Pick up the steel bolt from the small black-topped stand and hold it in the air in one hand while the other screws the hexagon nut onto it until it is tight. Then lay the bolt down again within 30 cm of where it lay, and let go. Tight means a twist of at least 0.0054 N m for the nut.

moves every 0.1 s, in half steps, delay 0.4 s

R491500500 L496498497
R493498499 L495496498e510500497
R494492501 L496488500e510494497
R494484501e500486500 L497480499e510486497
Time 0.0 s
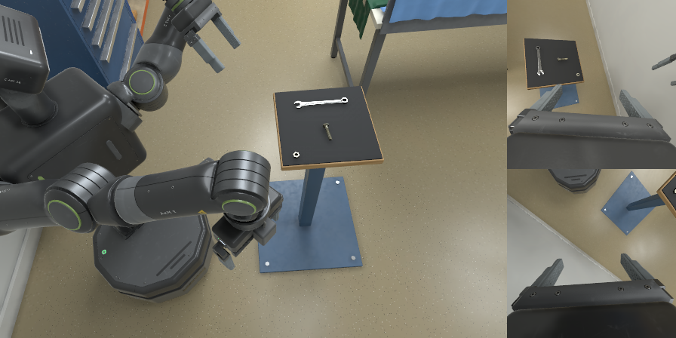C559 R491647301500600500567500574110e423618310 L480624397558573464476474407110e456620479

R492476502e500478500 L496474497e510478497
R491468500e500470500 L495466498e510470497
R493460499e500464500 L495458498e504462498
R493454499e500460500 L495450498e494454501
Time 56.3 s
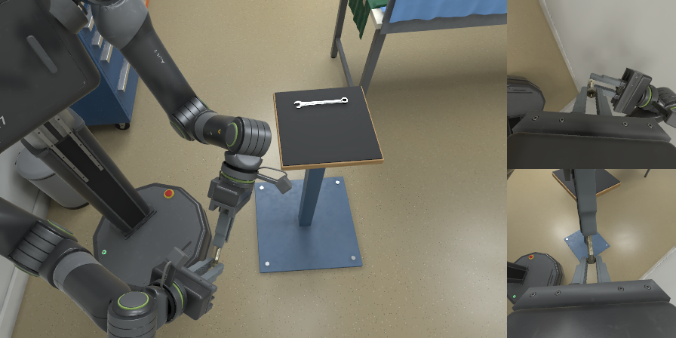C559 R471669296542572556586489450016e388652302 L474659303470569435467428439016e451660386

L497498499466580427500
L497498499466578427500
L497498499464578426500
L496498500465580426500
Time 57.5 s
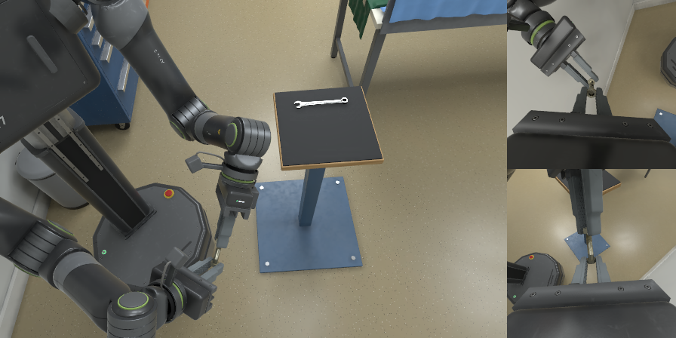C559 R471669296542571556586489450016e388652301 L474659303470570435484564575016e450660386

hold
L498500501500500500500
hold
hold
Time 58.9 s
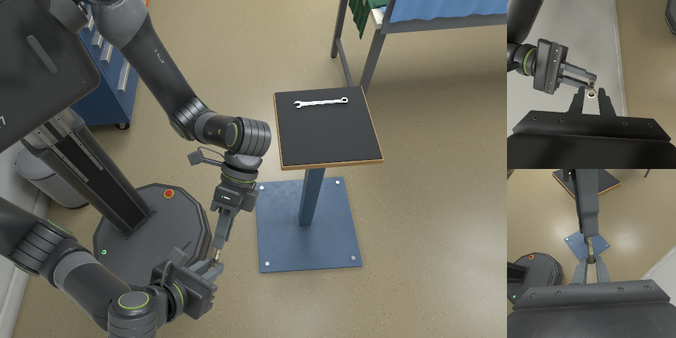C559 R471669296542571556586489450016e388652302 L474659303470569434508570571025e450660386

L498498501535422574500
L498498501535422574500
L498498501534422573500
L497498499534420573500
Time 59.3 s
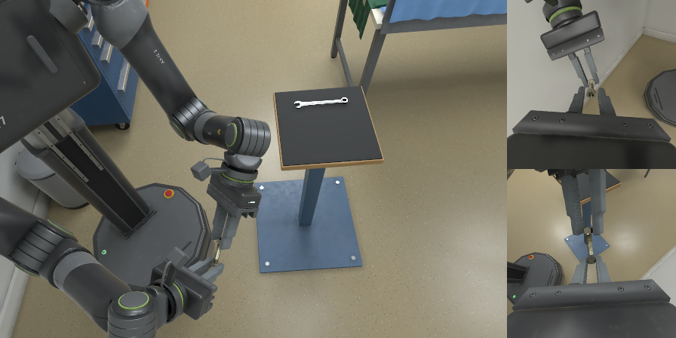C559 R471669296542571556586489450016e388652302 L474659303470569435433533566025e450660386

L496498500535420574500
L496500502535422574500
L498500501534422573500
L498498501534422573500
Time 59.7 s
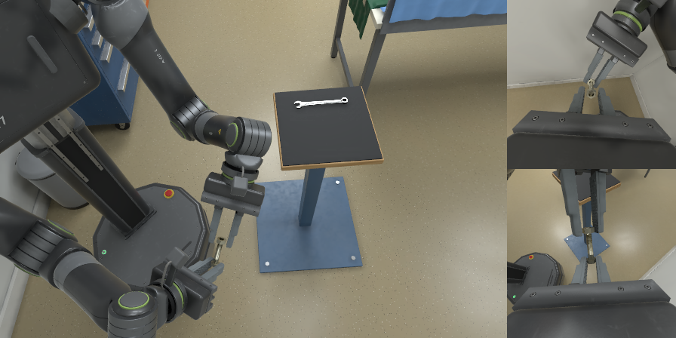C559 R471669296542571556586489450016e388652302 L474659303470569435405472514025e451660386

L498498501535422574500
L498498501535422574500
L497498499535420574500
L497498499535420574500
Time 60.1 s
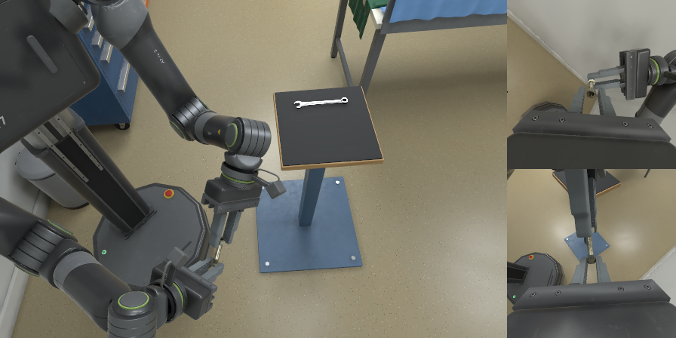C559 R471669296542571556586489450016e388652302 L474659303470569435445431452025e450660386

L496498502534422573500
L496498502534422573500
L498498501535422574500
L498498501535422574500
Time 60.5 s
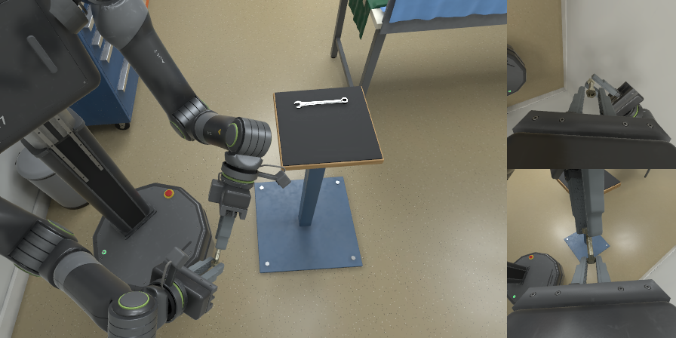C559 R471669296542571556586489450016e388652302 L474659303470569434525439425025e450660386

L498498501532428569475
L497498499520456542500
L498500501507486514500
L496500502501498502500
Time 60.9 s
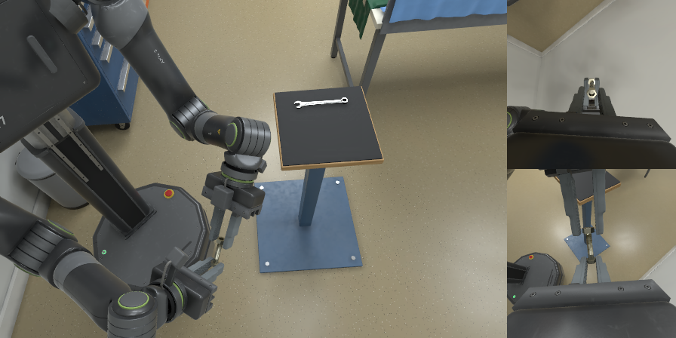C559 R471669296542571556586489450016e388652302 L474659303470569434587491451025e450660386

hold
hold
hold
hold
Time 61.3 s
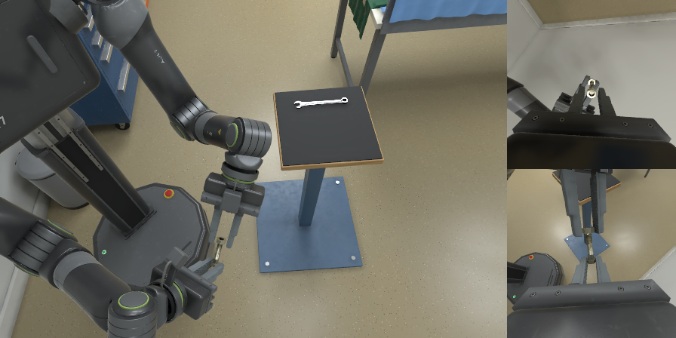C559 R471669296542571556586489450016e388652302 L474659303470569435595520477023e451660386

L497498499486534469500
L497498499471568436500
L497498499465578426500
L496498502464578426500
L496498502464578426500
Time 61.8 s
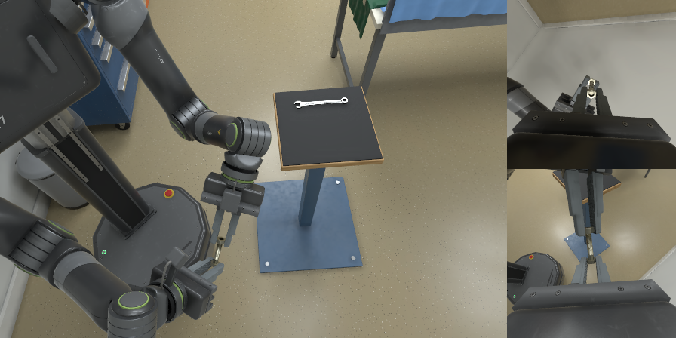C559 R471669296542571556586489450016e388652302 L474659303470569435595516473016e450660386

L496498502465578426500
L497498499465578426500
L497498499465578426500
L497498499465578426500
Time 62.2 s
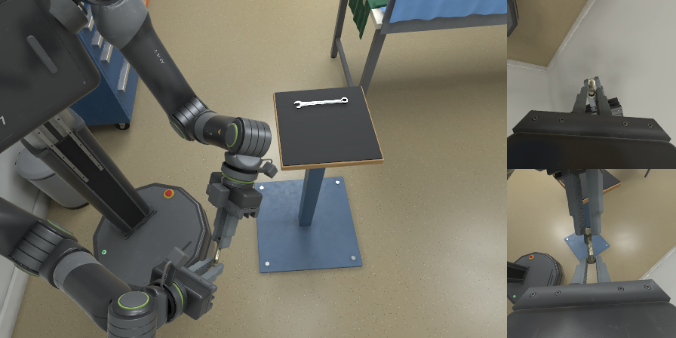C559 R471669296542572556586489450016e388652302 L474659303470569434556457429016e450660386

L496498500465580426500
L496498500465580428500
L496498500464580426500
L498498501464580426500
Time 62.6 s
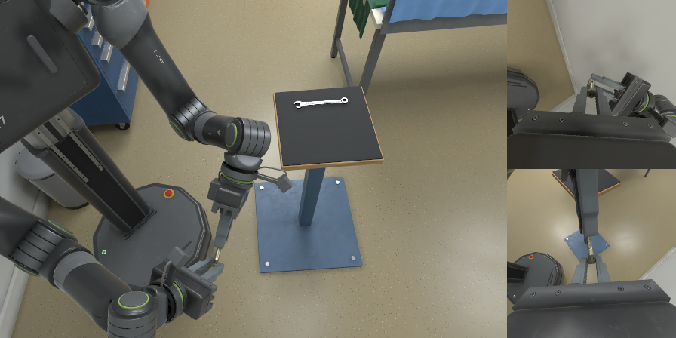C559 R471669296542572556586489450016e388652302 L474659303470570435477428434016e450660386

L498498501466578427500
L496498500465578426500
L496498500464580426500
L496498500465580428500
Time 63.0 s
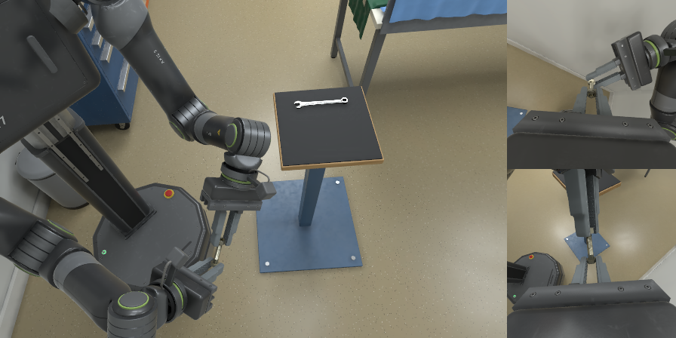C559 R471669296542572556586489450016e388652302 L474659303470570435414451487016e450660386

L497498499465578426500
L498498501465578426500
L496498500466580427500
L496498500465580426500
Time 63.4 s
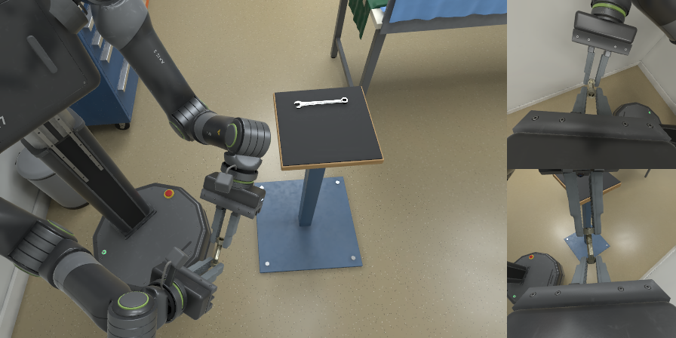C559 R471669296542572556586489450016e388652302 L474659303470569434413508548016e450660386

L496498500465578426500
L496498500466580427500
L496498500469574433510
L498498501480546458509
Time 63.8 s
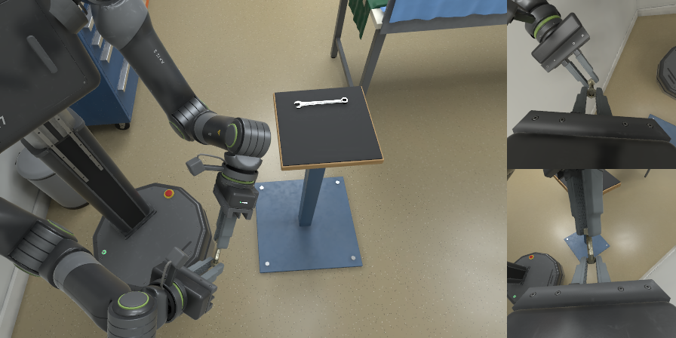C559 R471669296542571556586489450016e388652302 L474659303470570435474560576016e450660386

L496498502493516486500
hold
hold
hold
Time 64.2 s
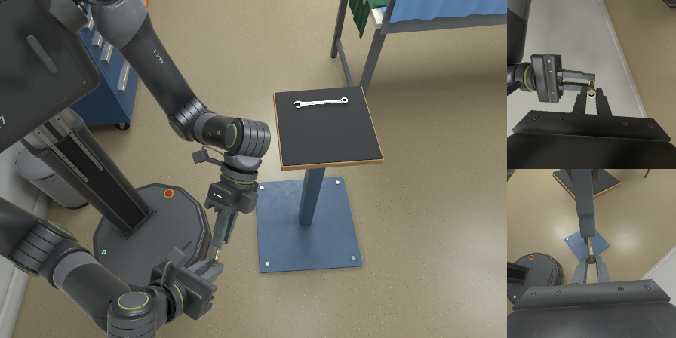C559 R471669296542571556586489450016e388652301 L474659303470570435547570553016e450660386

hold
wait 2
L497498499514468531500
L497498499529434564500
L498498501534422573500
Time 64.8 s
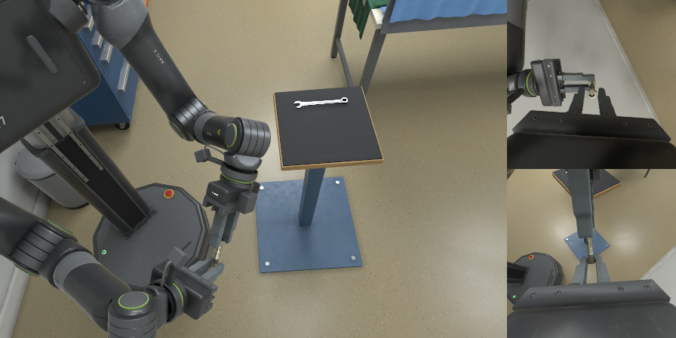C559 R471669296542571556586489450016e388652302 L474659303470569434550570551025e450660386

L498500501535422574500
L498500501535422574500
L498498501535422574500
L496498502534420573500
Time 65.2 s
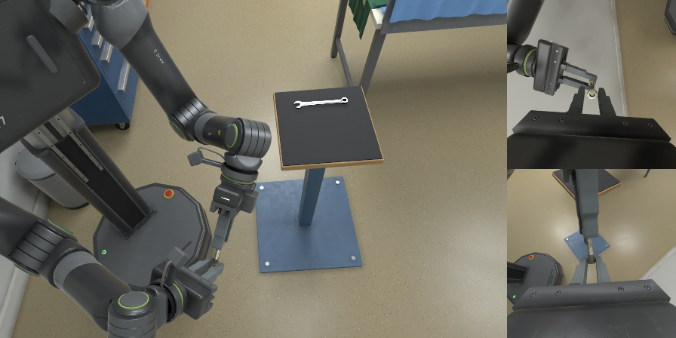C559 R471669296542571556586489450016e388652302 L474659303470569435508570571025e450660386

L496498502534420573500
L497498499535422574500
L497498499535422574500
L498498501535422574500
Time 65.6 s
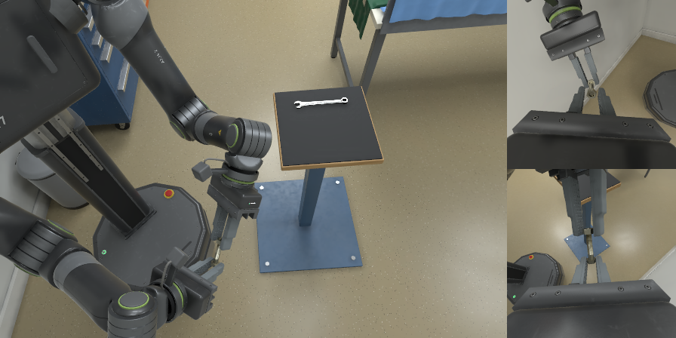C559 R471669296542571556586489450016e388652302 L474659303470569434433533566025e451660386

L496498502535422574500
L498498501535422574500
L498498501534422573500
L498498501534420573500
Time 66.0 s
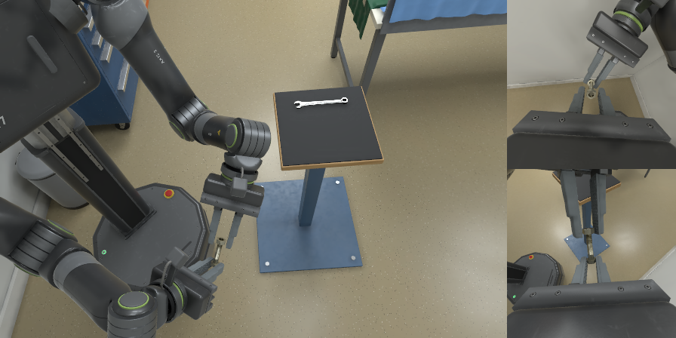C559 R471669296542571556586489450016e388652302 L474659303470569435405472514025e450660386

L496500502535420574500
L496500500535422574500
L497498499535422574500
L498498501535422574500
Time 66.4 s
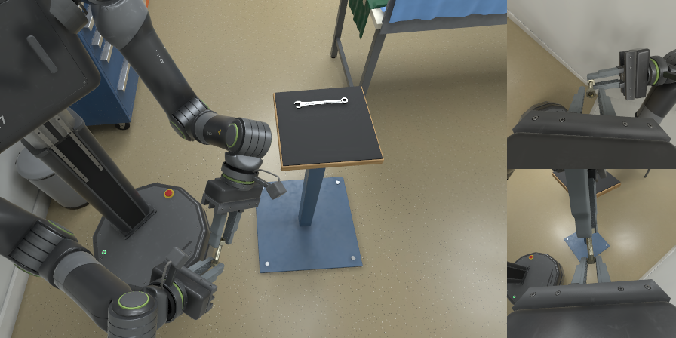C559 R471669296542571556586489450016e388652302 L474659303470569434445431453025e450660386

L498498501535422574500
L498498501535422574500
L498498501534422573500
L498498501535422574500
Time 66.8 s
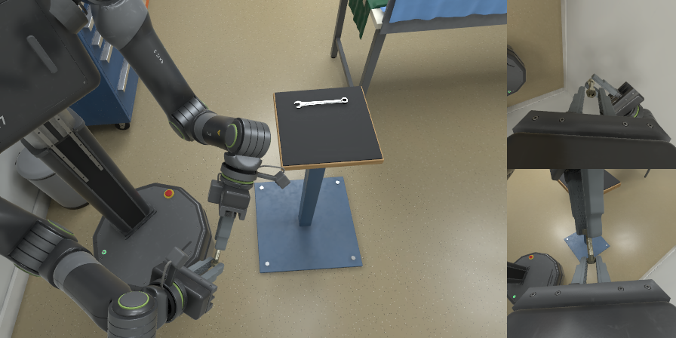C559 R471669296542571556586489450016e388652302 L474659303470569434525439425025e450660386

L496498500532428569475
L498498501520456542500
L498498501507484514500
hold
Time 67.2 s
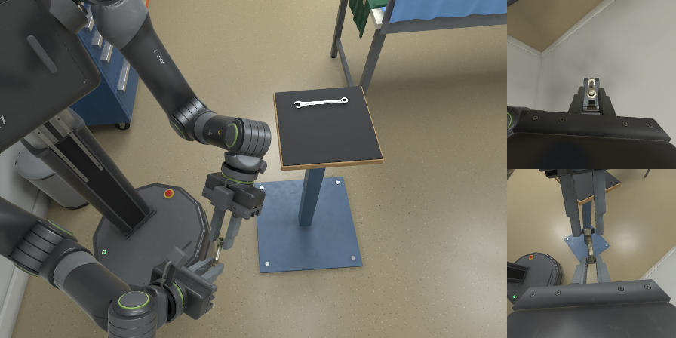C559 R471669296542571556586489450016e388652302 L474659303470569434587491451025e450660386

hold
hold
hold
hold
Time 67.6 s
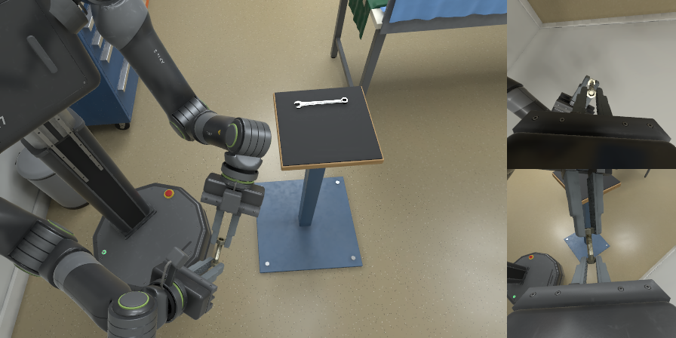C559 R471669296542571556586489450016e388652302 L474659303470569434595520477016e450660386

L496498500485534467500
L496500500471568436500
L496500502466578427500
L498498501466578427500
L498498501465578426500
L497498499465578426500
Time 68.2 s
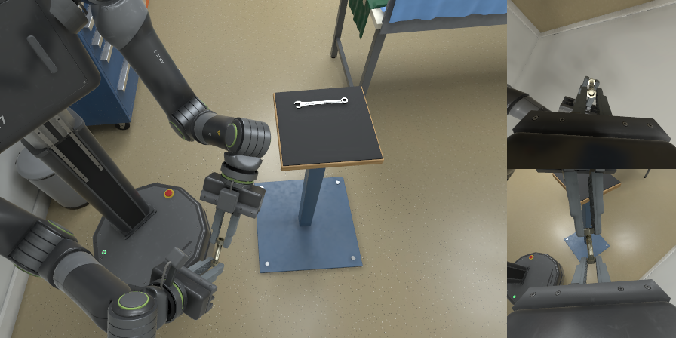C559 R471669296542571556586489450016e388652302 L474659303470569434591501459016e450660386

L496498500465578426500
L496498500464578426500
L497498499464580426500
L498498501465580426500
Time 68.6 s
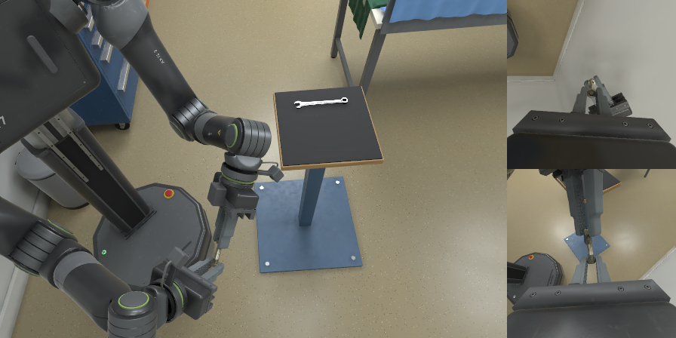C559 R471669296542572556586489450016e388652302 L474659303470570435538446425016e450660386

L498498501465578426500
L497498499464578426500
L496498500464580426500
L496498500466578427500
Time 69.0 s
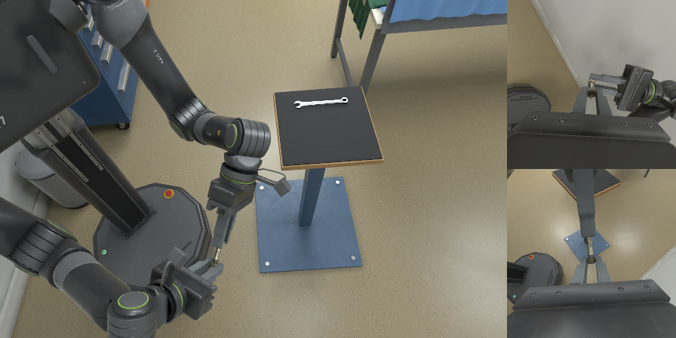C559 R471669296542572556586489449016e388652302 L474659303470570435457429444016e450660386

L497498499466578427500
L497498499465580426500
L496498500465580426500
L496498500464580426500
